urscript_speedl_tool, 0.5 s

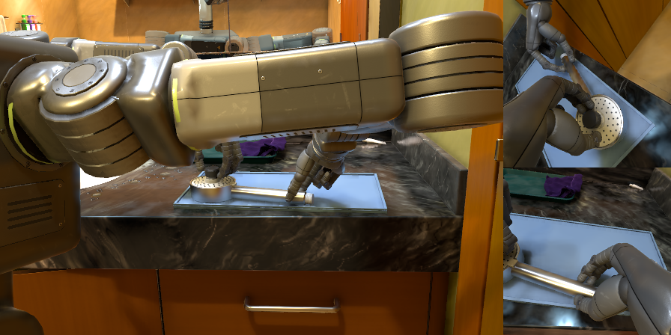R 71 293 850, -46 87 18, 37 0 93, 19, tips 16 27 124, 24 60 125, 6 62 125, -10 43 56, -22 42 51. L -87 258 909, -14 99 7, -89 -16 43, 36, tips 15 -21 125, 24 -72 126, 6 -72 125, -10 -41 65, -22 -40 58. Base. Camera 322, -1 27 96, 100 4 0

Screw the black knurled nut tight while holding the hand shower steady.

speedl(in_tool([0.000, 0.000, 0.000, 0.00, 0.00, 0.00]), a=5) # right
rq_move(245) # right
set_thumb([0.000, 0.000, 0.000]) # right
set_index([0.000, 0.000, 0.000]) # right
set_middle([0.000, 0.000, 0.000]) # right
set_ring([0.000, 0.000, 0.000]) # right
set_little([0.000, 0.000, 0.000]) # right
speedl(in_tool([0.000, 0.000, 0.000, -0.01, 0.27, -1.68]), a=5) # left
rq_move(158) # left
set_thumb([0.000, 0.000, 0.000]) # left
set_index([0.000, 0.000, 0.000]) # left
set_middle([0.000, 0.000, 0.000]) # left
set_ring([0.000, 0.002, 0.002]) # left
set_little([0.002, 0.002, 0.002]) # left
set_base([0.000, 0.000, 0.000])
